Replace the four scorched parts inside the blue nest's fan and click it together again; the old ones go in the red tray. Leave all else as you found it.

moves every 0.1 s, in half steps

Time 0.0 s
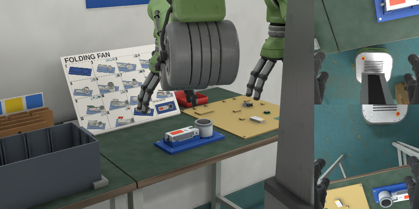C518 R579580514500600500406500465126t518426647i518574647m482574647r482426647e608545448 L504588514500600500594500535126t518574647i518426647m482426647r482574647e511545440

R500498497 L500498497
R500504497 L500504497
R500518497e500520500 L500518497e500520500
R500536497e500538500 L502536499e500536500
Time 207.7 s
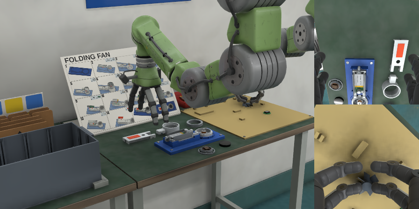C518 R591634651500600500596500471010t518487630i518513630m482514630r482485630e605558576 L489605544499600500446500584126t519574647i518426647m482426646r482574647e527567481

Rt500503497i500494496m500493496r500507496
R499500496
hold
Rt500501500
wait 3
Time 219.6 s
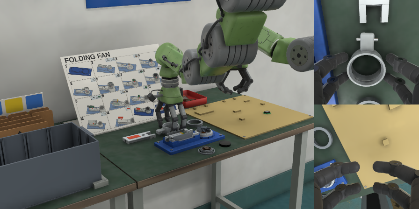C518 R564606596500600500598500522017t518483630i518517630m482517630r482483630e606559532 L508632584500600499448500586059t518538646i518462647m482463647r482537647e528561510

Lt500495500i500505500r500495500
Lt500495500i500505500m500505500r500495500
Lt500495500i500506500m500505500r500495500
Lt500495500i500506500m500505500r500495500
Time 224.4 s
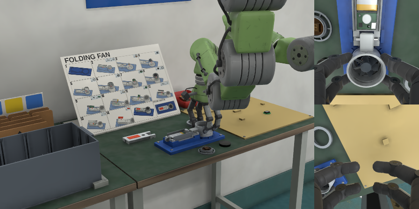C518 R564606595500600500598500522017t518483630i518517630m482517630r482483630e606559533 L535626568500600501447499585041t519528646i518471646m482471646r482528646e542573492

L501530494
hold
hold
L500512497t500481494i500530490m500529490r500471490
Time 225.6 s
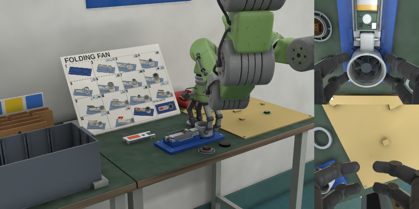C518 R564606596500600500598500522017t518483630i518517630m482517630r482483630e606559533 L536626568500600500447500585055t519536646i518465647m482465646r482535646e542573492

Lt500503500i500496500m500496500r500504500
L500498497i500499500
L500484497
L499464496
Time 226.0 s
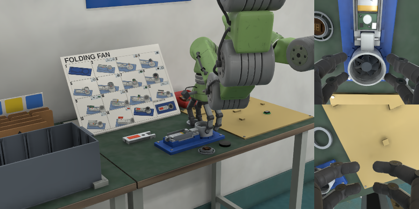C518 R564606596500600500598500522017t518483630i518517630m482517630r482483630e606559533 L536625568500600500447500585062t519539646i518461647m482461646r482539646e542573492

L482444491
L462432482t500500501m500500501
R496500483500496500500 L435438469
R489502462500490500500e506514482 L411452459
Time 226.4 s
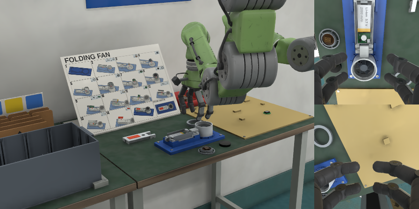C518 R564606594500600500597500524017t518483630i518517630m482517630r482483630e606559532 L526612564500600500447500585062t519539647i518461647m482461647r482539646e539570491

R481506433500484500500e514524467 L398466452500498500500
R473510408500478500500 L394470451
R467514392500474500500 L394476448
R461516384500472500500 L394484448
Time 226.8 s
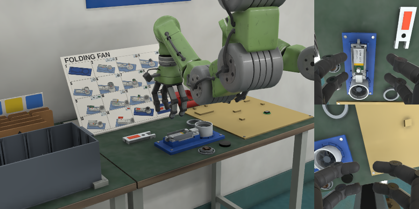C518 R558609575500600500592500539017t518483630i518517630m482517630r482483630e611563524 L503606554500600501446500584062t519539647i518461647m482461647r482539646e532567486

R455520387500476500500 L394492448
R447526390497482500500 L394494448
R441532395497488500500e503516497 L399496451498500501500
R435536398498492501500e493516504 L409496456
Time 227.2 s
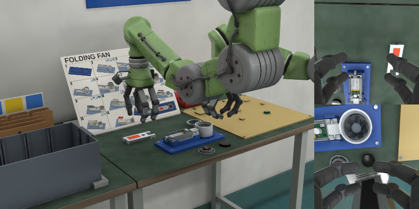C518 R547615552501600501586499550017t518483630i518517630m482517630r482483630e615566520 L482605544501600500446500584062t519539647i518461647m482461647r482539646e524565483

R440540407498492501500 L429496465
R448544419498492501500 L450496474
R465544446 L474498485
R484544474
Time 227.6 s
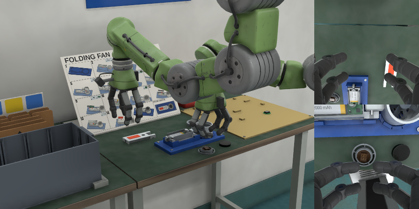C518 R537623539501600501584499554017t518483630i518517630m482517630r482483630e611570521 L472605539500600500446500584062t519539647i518461647m482461647r482539646e519564482

R498530494
hold
hold
hold
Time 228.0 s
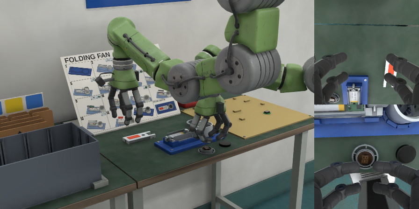C518 R537627538500600500584500554017t518483630i518517630m482517630r482483630e612572521 L473605539500600500446500584062t519539647i518461647m482461647r482539646e519564482

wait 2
R502500499
L503498500
hold
L503498500
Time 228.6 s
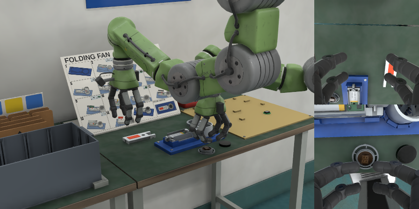C518 R537627538500600500584500554017t518483630i518517630m482517630r482483630e612572521 L473605539500600500446500584062t519539647i518461647m482461647r482539646e519564482

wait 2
Lt500501500i500499500m500499500r500501500
Lt500508502i500492502m500492502r500508502
Lt500521502i500480502m500480502r500520502
Lt500528501i500471501m500471500r500529501
Lt500524498i500473498m500473498r500527498
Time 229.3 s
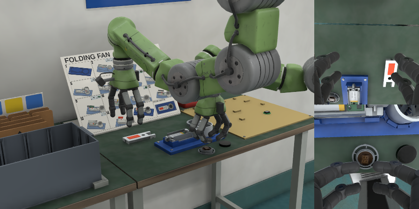C518 R537627538500600500584500554017t518483630i518517630m482517630r482483630e612572521 L473605540500600500446500584099t519558649i518443649m482443649r482557649e519564482

Lt500516497
hold
hold
Lr500501500
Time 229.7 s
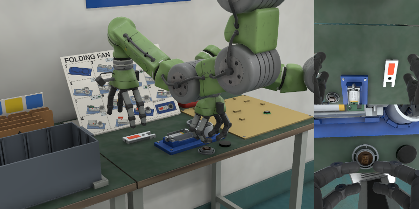C518 R537627538500600500584500554017t518483630i518517630m482517630r482483630e612572521 L473605540500600500446500584126t519574646i518426647m482426647r482573646e519564482

hold
R498502504500502500500
R493510514500508500500
R487518522498516501500
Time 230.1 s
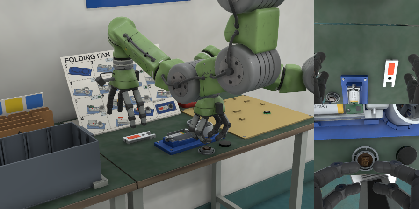C518 R536628539501600500586500552017t518483630i518517630m482517630r482483630e610572521 L473605539500600500446500584126t519574646i518426647m482426647r482574647e519564482

R483524527500520500500
R483526527501518502500
R490528519501512502500
R496524508
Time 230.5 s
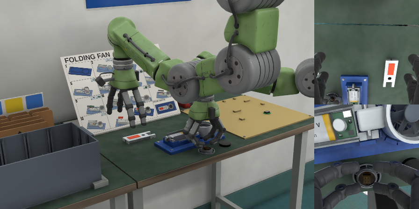C518 R533632544500600500591500542017t518483630i518517630m482517630r482483630e607574522 L473605540500600500446500584126t519574646i518426647m482426647r482574647e519564482

R501514502
hold
hold
hold
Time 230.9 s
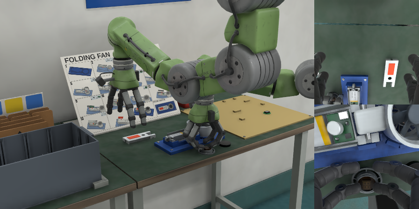C518 R533635545500600500591500541017t518483630i518517630m482517630r482483630e607575522 L473605539500600500446500584126t519574646i518426647m482426647r482574647e519564482

Rt500504500i500496500m500496500r500504500
Rm500495500r500505500
Rt500504500i500495500m500495500r500505500
Rt500503500i500495500m500495500r500505500
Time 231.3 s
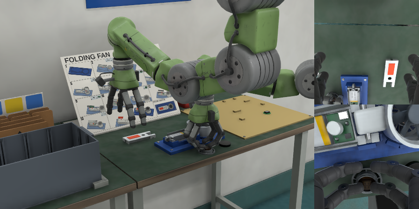C518 R533635545500600500591500541010t518487630i518513630m482513631r482487630e607575522 L473605540500600500446500584126t519574646i518426647m482426647r482574647e519564482

Rt500503500m500499500r500501500
Rt500499500i500499500m500498499r500502499
Rt500500499i500498498m500495497r500505497
R500500500i500497498m500494497r500506497
Rt500501499i500497498m500494497r500506497
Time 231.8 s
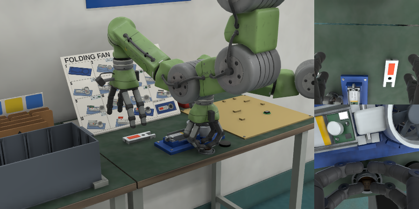C518 R533635545500600500591500541003t518489629i518508629m482512631r482488631e607575522 L473605539500600500446500584126t519574646i518426647m482426647r482574647e519564482

Rt500501499i500497498m500493496r500507496
Rt500502499m500492496r500508496
Rt500502499i500497498m500491495r500509495
Ri500498499
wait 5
R502496499m500492496r500508496
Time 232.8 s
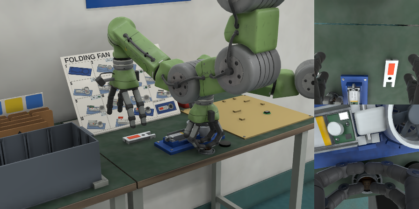C518 R533635545500600500591500541000t518491628i518505627m482512631r482488631e607575522 L473605539500600500446500584126t519574646i518426647m482426647r482574647e519564482

R502490499i500501500
R502482499t500499500m500493496r500507496
R502478499i500501501
Ri500501501m500494497r500506497
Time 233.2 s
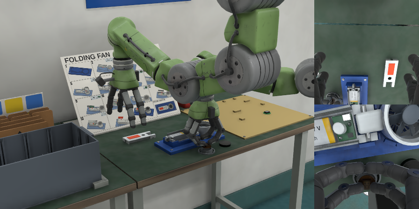C518 R533632545500600500591500541000t518490628i518506627m482512631r482488631e607574522 L473605540500600500446500584126t519574646i518426647m482426647r482574647e519564482

R502494499
Rt500500501
hold
R500496500 Lt500496500i500503500m500503500r500497500
R500480500 Lt500491500i500508500m500509500r500491500
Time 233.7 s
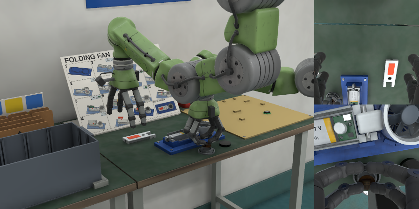C518 R533631545500600500591500541001t518490629i518507628m482512631r482488631e606574522 L473605540500600500446500584126t519573646i518427647m482427647r482573647e519564482

R501458502 Lt500488500i500512500m500511500r500488500
R510436518503502500500 Lt500489500i500511500m500510499r500489500
R516426541507502502500t500499500 Lt500492500i500511499m500510499r500489499
R527444573511504504500 Lt500494500i500511500m500511500r500489500
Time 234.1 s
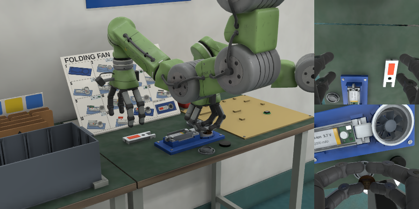C518 R534622548499600501592500540001t518490629i518507628m482512631r482488631e607570523 L473605539500600500446500584105t519560647i518439647m482439647r482561647e519564482

R535468601514504504500 Lt500496500i500511500m500512500r500489500
R541484614515504506500 Lt500495500i500512499m500512500r500488499
R541488617515504506500 Lt500493500i500512495m500512496r500488495
R542490616517506504500 Lt500492500i500512490m500512491r500488490
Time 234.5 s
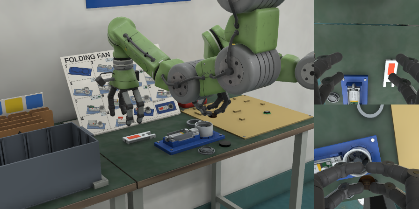C518 R541615569495599510593501538002t518489629i518507628m482512631r482488631e608569524 L473605540500600500446500584084t519554647i518453646m482453647r482547646e519564482

R541488617519506505500 Lt500491499i500513485m500513485r500487485
R541488617519506505500 Lt500491496i500507491m500510488r500493491
R542488616518504506500 Lt500491492i500504493m500503493r500496493
R541488617518504506500 Lt500491489i500502498m500502498r500498498
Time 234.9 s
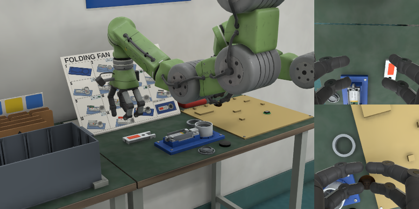C518 R550612596492597523594500534002t518489629i518507628m482512631r482488631e607570528 L473605540500600500446500584057t519541643i518468632m482469632r482532632e519564482

R541488617518506506500 Lt500490489i500499500m500499500r500501500
R535488617518506506500 Lt500485496i500512495m500513495r500488495
R526492619518504506500 Lt500503502i500501499m500501499r500499499
R501498619521502506500 Lt500503500
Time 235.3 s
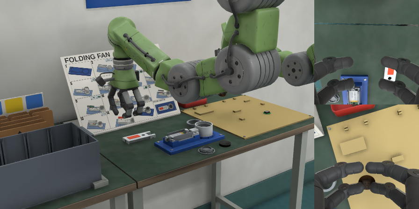C518 R557610621489593534595500530002t518489629i518507628m482512631r482488631e604570537 L473605540500600500446500584038t519528635i518475629m482475629r482525629e519564482

R475502617521502506500 Lt500502496i500495502r500505502
R456506612519500505500
R449508610519500505500 Lt500498497
R445508609519500507500
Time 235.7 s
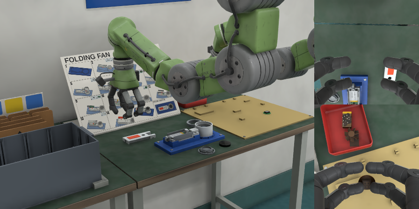C518 R551612643487589544595500530002t518489629i518507628m482512631r482488631e596569551 L473605540500600500446500584045t519531632i518470631m482470630r482530631e519564482

R445508609519500507500
R448506603519500507500
R452506592518500506500
R461504569512500505500
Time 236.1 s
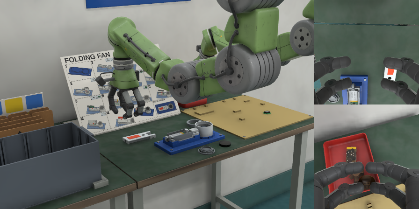C518 R539614668484582555596500529002t518489629i518507628m482512631r482488631e588563566 L473605540500600500446500584045t519531631i518470631m482470630r482530631e519564482

R473502546509500505500
R487500522
hold
R499496498
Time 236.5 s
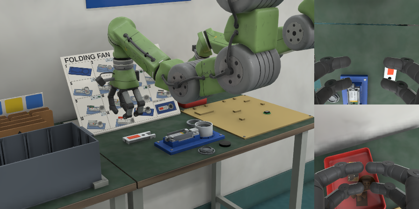C518 R536614675482579558596500529002t518489629i518507628m482512631r482488631e586560571 L473605540500600500446500584045t519531631i518470631m482470630r482530631e520564482

hold
R499500498
R495514504
R491528511
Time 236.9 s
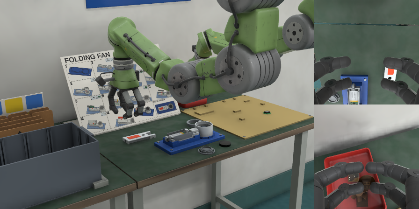C518 R535616675482579558596500529002t518489629i518507628m482512631r482488631e585560572 L473605540500600500446500584045t519531631i518470631m482470630r482530631e519564482

R491540511502498499500
R494546505
R500546500
R500536497
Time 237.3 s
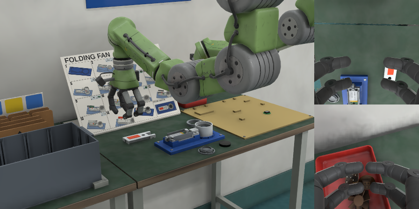C518 R534625677482579559595500530002t518489629i518507628m482512631r482488631e583558575 L473605540500600500446500584045t519531631i518470631m482470630r482530631e520564482

R502520496
hold
hold
hold
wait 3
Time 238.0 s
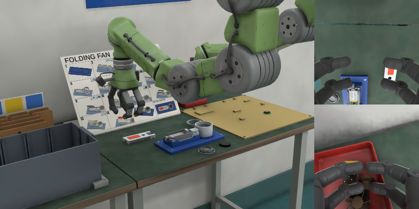C518 R534628677482579559595500530002t518489629i518507628m482512631r482488631e583558575 L473605540500600500446500584045t519531631i518470631m482470630r482530631e519564482

hold
Ri500502501m500495498r500505498
Rt500498500i500505501m500499498r500501498
Rt500496501i500508502m500502499r500498499
Rt500496501i500508502m500504500r500496500
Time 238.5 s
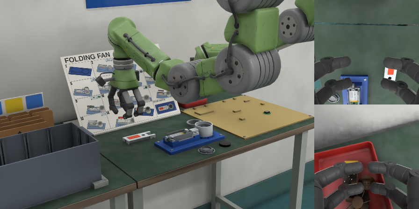C518 R534628677482579559595500530008t518487629i518511629m482512630r482487630e583558575 L473605540500600500446500584045t519531631i518470631m482470630r482530631e519564482

Rt500497501
Rm500504501
Rm500504501r500499500
hold
hold
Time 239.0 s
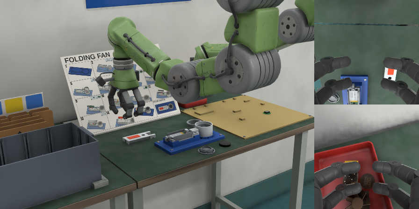C518 R534628677482579559595500530016t518484630i518516630m482517630r482484631e583558575 L473605540500600500446500584045t519531631i518470631m482470630r482530631e520564482

Rm500502501
hold
Rt500498500i500502500m500504501r500498500
hold
Rm500504501
hold
hold
Rt500498500i500502500m500505501r500498500
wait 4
Rm500503502
hold
hold
Rt500498500i500502500m500505502r500498500
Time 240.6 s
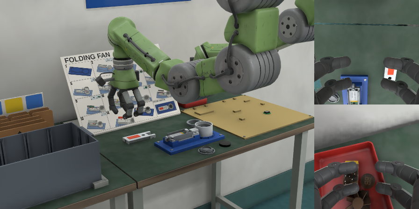C518 R534628677482579559595499530024t518480630i518520630m482521631r482480631e583558575 L473605540500600500446500584045t519531631i518470631m482470630r482530631e519564482

hold
Ri500502500
Rm500505501
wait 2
R505478493t500505500i500495500m500497501r500505500
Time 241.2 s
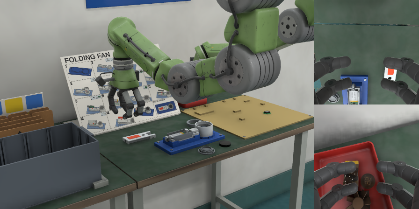C518 R534628677482579559595499530028t518478630i518522630m482523630r482478631e582558575 L473605540500600500446500584045t519531631i518470631m482470630r482530631e519564482

R511456485498502501500m500496500
R530436467494514505500
R553434448487526506500t500501499i500496498m500495498r500504498
R576454429478540508500t500509495i500484491m500483491r500516491
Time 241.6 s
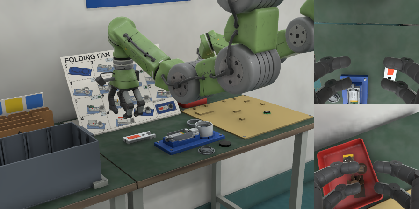C518 R542616669486582555598504518017t518483630i518516629m482517630r482484630e587563568 L473605540500600500446500584045t519531631i518470631m482470630r482530631e520564482

R591478419472552510500t500499500i500499500m500499500r500501500
R597494414469558510500t500506497i500489495m500489495r500510495
R599496415469560510500t500496503i500508505m500507505r500492505
R599496415466560510500m500505503
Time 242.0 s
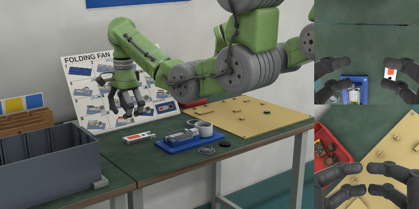C518 R562615651499592540596512476008t518486629i518510628m482511628r482490628e596567558 L473605540500600500446500584045t519531631i518470631m482470630r482530631e519564482

R600496414466560510500r500492504
R600494414466560510500
R602496413466560510500
R603496414466558510500
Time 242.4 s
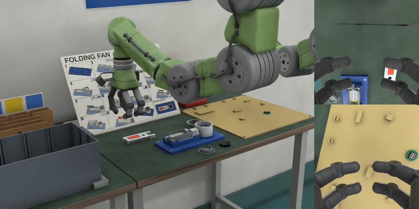C518 R580614635503598521580510441017t518483631i518516631m482516630r482484631e604568551 L473605540500600500446500584045t519531631i518470631m482470630r482530631e519564482

R598502418469556510500
R580530433472548507500
R558558451480534504500
R531566472488518502500
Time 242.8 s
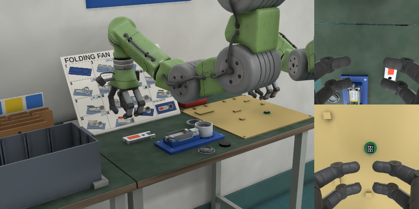C518 R597622620500600501554501416017t518483631i518516631m482516630r482484631e610570545 L473605540500600500446500584045t519531631i518470631m482470630r482530631e519564482

R511554488
R503530497
hold
hold
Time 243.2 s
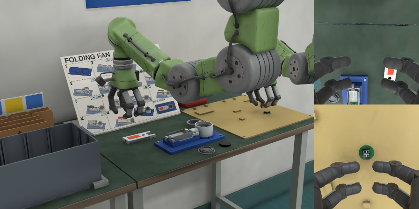C518 R598627620500600500553500415017t518483631i518516631m482516630r482484631e611572544 L473605540500600500446500584045t519531631i518470631m482470630r482530631e519564482

R500498497
R502500499
R506514501500502500500
R510528502
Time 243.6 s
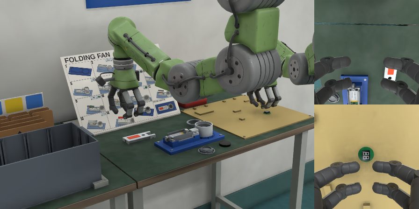C518 R599629620500600500553500415017t518483631i518516631m482516630r482484631e611573544 L473605540500600500446500584045t519531631i518470631m482470630r482530631e519564482

R508536504
R505534503
R503520500
hold
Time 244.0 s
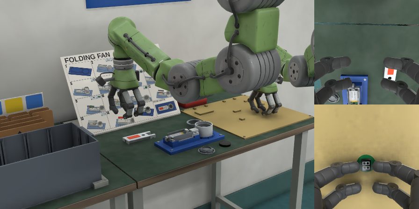C518 R600635621500600500553500415017t518483631i518516631m482516630r482484631e611575544 L473605540500600500446500584045t519531631i518470631m482470630r482530631e519564482

R500498497
hold
Rt500504500i500497500m500498500r500503500
Rt500506500i500495500m500495500r500505500
Rt500506500i500495500r500505500
